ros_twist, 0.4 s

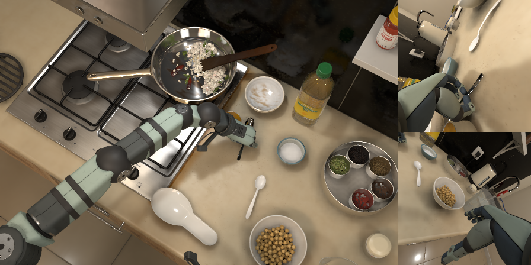R 561 35 128, 0 0 -100, 100 0 0, 81, tips 13 -10 103, 18 89 104, 3 90 105, -11 90 102. L 693 435 -1, 15 16 -98, -85 52 -4, 0, tips 16 -32 87, 17 -48 88, 5 -36 60, -9 -33 54. Camera 464 -82 1388, 7 38 -92, 98 -22 -2

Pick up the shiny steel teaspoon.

right_twist: {linear: {x: -0.001, y: 0.000, z: 0.001}, angular: {x: 0.00, y: 0.00, z: 0.00}}
right_gripper: {position: 0.081}
right_thumb: {thumb_x: 0.000, thumb_y: 0.000, thumb_z: 0.000}
right_index: {index_x: 0.000, index_y: 0.000, index_z: 0.000}
right_middle: {middle_x: 0.000, middle_y: 0.000, middle_z: 0.000}
right_ring: {ring_x: 0.000, ring_y: 0.000, ring_z: 0.000}
left_twist: {linear: {x: -0.001, y: 0.000, z: 0.003}, angular: {x: 0.00, y: 0.00, z: 0.00}}
left_gripper: {position: 0.004}
left_thumb: {thumb_x: -0.005, thumb_y: 0.044, thumb_z: 0.020}
left_index: {index_x: -0.006, index_y: -0.026, index_z: 0.023}
left_middle: {middle_x: 0.000, middle_y: 0.000, middle_z: -0.003}
left_ring: {ring_x: 0.000, ring_y: -0.003, ring_z: 0.001}
